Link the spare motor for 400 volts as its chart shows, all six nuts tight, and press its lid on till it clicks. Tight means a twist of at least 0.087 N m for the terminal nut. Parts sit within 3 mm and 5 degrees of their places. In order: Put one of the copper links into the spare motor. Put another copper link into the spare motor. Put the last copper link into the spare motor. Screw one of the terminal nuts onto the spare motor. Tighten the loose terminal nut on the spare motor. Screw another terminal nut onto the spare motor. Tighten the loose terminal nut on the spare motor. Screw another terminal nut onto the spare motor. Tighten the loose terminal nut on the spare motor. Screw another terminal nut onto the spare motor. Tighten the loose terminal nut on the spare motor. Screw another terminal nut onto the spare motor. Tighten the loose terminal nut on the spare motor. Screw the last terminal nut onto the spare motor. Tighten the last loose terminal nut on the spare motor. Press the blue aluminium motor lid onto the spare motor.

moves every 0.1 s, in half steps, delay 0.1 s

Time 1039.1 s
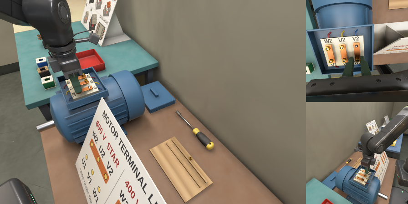C545 R439595359500600500555500417016e418471297

R500498497
hold
hold
hold
R500498500501508502500
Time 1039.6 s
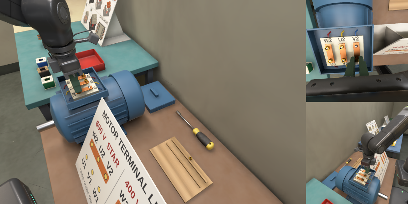C545 R439595359500600500556500417009e417471297

R500498500501548502500
R500498500500592500500
R500498500500614500500
R500498500501618502500
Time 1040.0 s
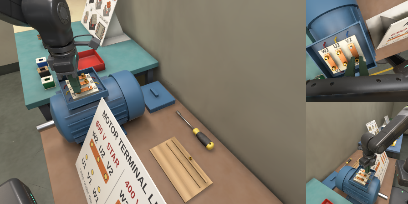C545 R439595359500600500502500400009e417471297

R500498500501618502500
R500498500500618500500
R500498500500618500500
R500498500500616500500
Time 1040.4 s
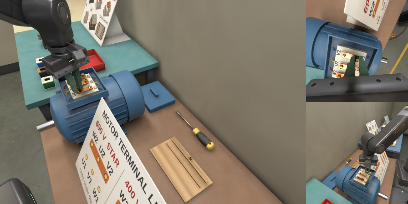C545 R439595359500600500432500427009e418471297

R500498500500616500500
R500498500501618502500
R499498498501618502500
R499498498500618500500
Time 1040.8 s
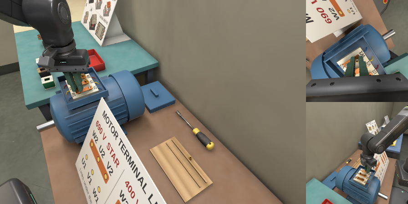C545 R439595359500600500401500516009e418471297

R499498498500618500500
R499498498500618500500
R499498498501616502500
R497498500501616502500
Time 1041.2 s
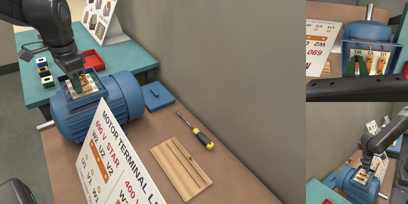C545 R440595359500600500449500586009e418471297

R497498500500618500500
R497498500500618500500
R497498500500618500500
R498498501503618500500
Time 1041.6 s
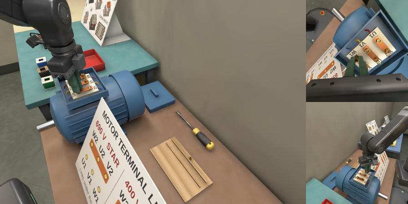C545 R440595359500600499523501597009e418471297

R498498501503618500500
R498498501501618502500
R498498501500616500500
R498498501500608500500
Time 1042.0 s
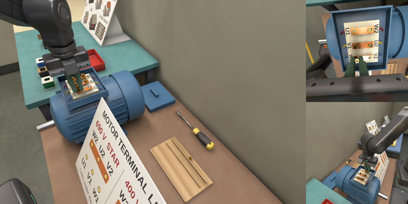C545 R439595359500600499590501544009e418471297

R498498501502570499500
hold
hold
hold
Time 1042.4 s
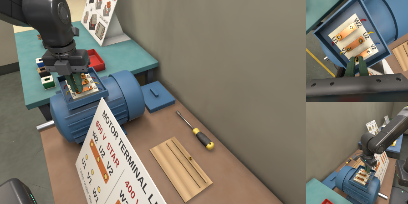C545 R439595359500600499600500504009e417471297

R498498501501500502510
R498498501501500502507
hold
hold
hold
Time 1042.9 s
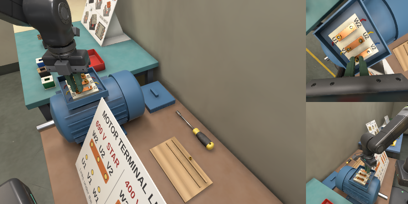C545 R439595359500600499600500504019e418471297

hold
R500500497502472499500
R500500497502426499500
R500498497500394500500
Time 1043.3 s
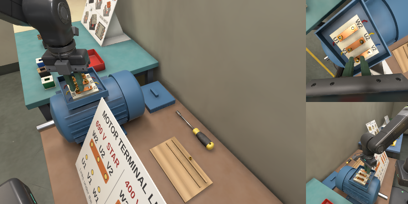C545 R439595359500600500598500519016e417471297

R500498497500384500500
R502500499500384500500
R500500497500384500500
R500498497500384500500
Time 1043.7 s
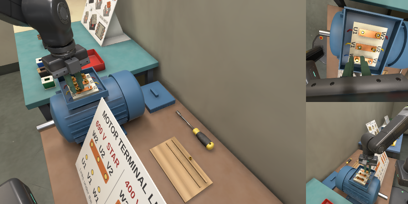C545 R439595359500600500550500587016e418471297

R500498497500382500500
R502498499500382500500
R500500500500384500500
R499500498500384500500
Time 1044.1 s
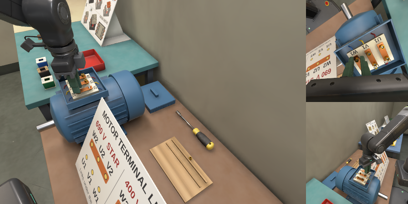C545 R439595359500600500466500594016e418471297

R500500497500382500500
R500498497500382500500
R500498497502384499500
R499498498502384499500
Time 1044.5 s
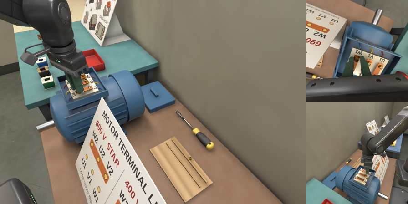C545 R439595359500600500406500534016e418471297

R500500497500382500500
R502500499500382500500
R502498499500384500500
R499498498502384499500
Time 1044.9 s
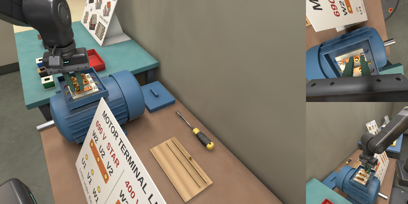C545 R439595359500600500413500450016e418471297

R499500498502382499500
R500500497499382498500
R502498499499384498500
R502498499500384500500
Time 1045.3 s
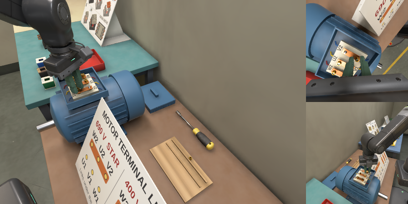C545 R439595359500600500483500401016e417471297

R500498497501382502500
R500500497500408500484
R499500498502456499500
hold
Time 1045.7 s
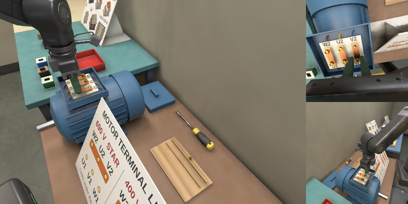C545 R439595359500600500553500415016e417471297

R500498497
hold
hold
R500498500500526500500
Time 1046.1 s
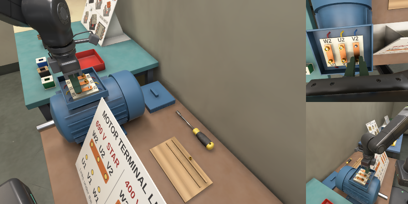C545 R439595359500600500554500416009e417471297

R500498500500572500500
R500498500501606502500
R500498500501616502500
R500498500500618500500
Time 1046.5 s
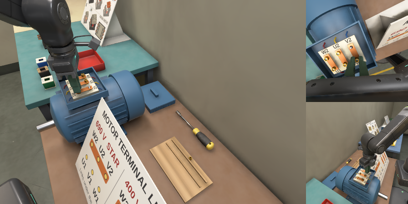C545 R439595359500600500500500400009e418471297

R500498500500618500500
R500498500500618500500
R500498500501616502500
R500498500501616502500
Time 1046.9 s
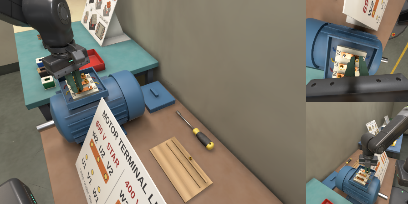C545 R439595359500600500423500436009e418471297

R500498500500618500500
R499498498500618500500
R499498498500618500500
R499498498501618502500
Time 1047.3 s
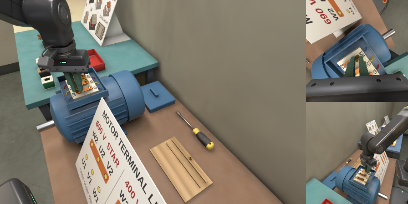C545 R439595359500600500400500507009e418471297

R499498498501618502500
R499498498500616500500
R499498498500616500500
R497498500500618500500
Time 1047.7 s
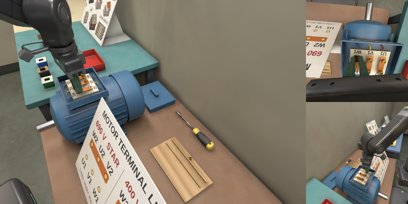C545 R440595359500600499451501587009e418471297

R497498500501618502500
R497498500503618500500
R497498500502618499500
R497498500500618500500
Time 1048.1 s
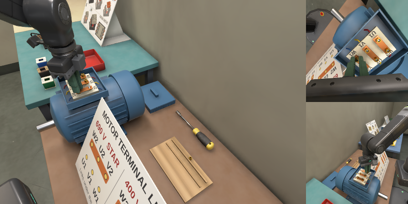C545 R440595359500600500536500593009e417471297

R498498501501616502500
R498498501501616502500
R498498501501618502500
R500498500501592502510
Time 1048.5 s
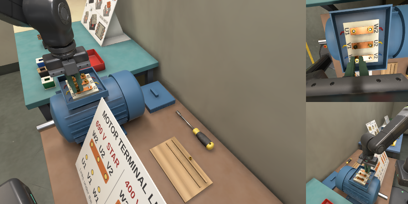C545 R439595359500600499594500533009e418471297

R501498502501544502507
hold
hold
hold
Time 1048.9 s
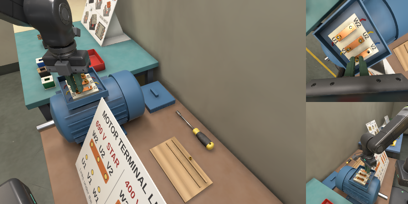C545 R439595359499600500600501503016e418471297

hold
R498500497502474499500
R498500497500428497500
R499498498499396498500
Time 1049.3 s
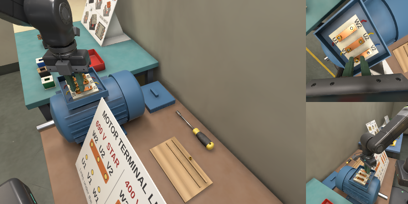C545 R439595359500600500598500517016e417471297

R500498497500386500500
R500500497501384502500
R500500497500382500500
R502498499500382500500
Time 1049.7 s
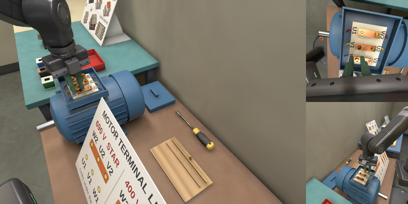C545 R439595359500600500552500585016e418471297

R499498498500382500500
R500498497500384500500
R500500497500384500500
R502500499500384500500
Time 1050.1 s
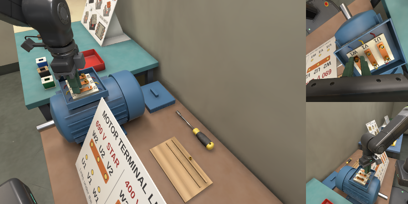C545 R439595359500600500468500595016e418471297

R500500500500382500500
R499498498500382500500
R500498497500384500500
R500498497500384500500
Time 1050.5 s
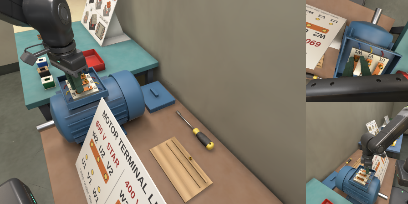C545 R439595359500600500407500536016e418471297

R500500497500382500500
R500500497502382499500
R502498499502384499500
R500498500500384500500
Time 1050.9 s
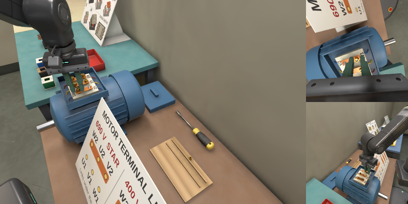C545 R439595359500600500412500452016e418471297

R499498498500382500500
R500500497500382500500
R500500497500384500500
R502500499502384499500
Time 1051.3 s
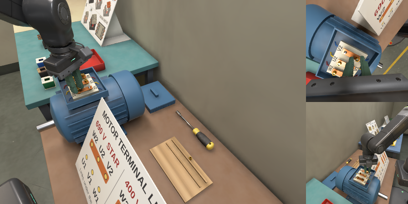C545 R439595359500600500481500402016e418471297

R500498497502382499500
R500498497500408500484
R499498498500456500500
hold
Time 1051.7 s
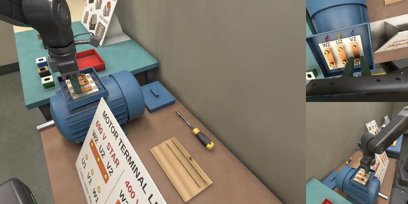C545 R439595359500600500551500414016e418471297

hold
R502500499500500500500
hold
hold
